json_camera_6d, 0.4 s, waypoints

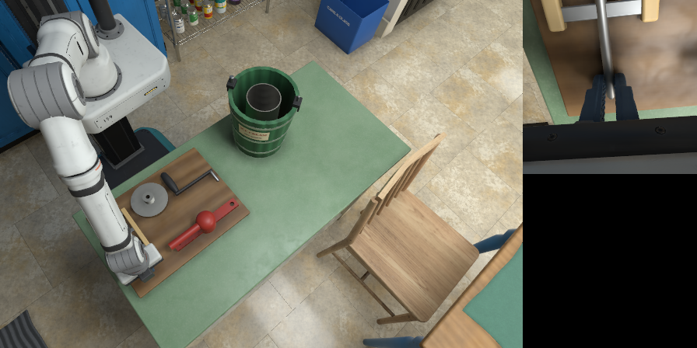R -322 274 982, -7 42 90, 77 -55 31, 10. Base. Camera 1054, 7 -42 -91
{"arm": {"position": [-0.322, 0.274, 0.982], "rotation": [-0.629, -0.721, 0.290, 0.774, -0.549, 0.314], "gripper": 0.010}, "base": [0.000, 0.000, 0.000]}

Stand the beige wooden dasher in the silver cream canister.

{"arm": {"position": [-0.341, 0.177, 0.860], "rotation": [-0.629, -0.722, 0.290, 0.774, -0.546, 0.320], "gripper": 0.007}, "base": [0.000, 0.000, 0.000]}
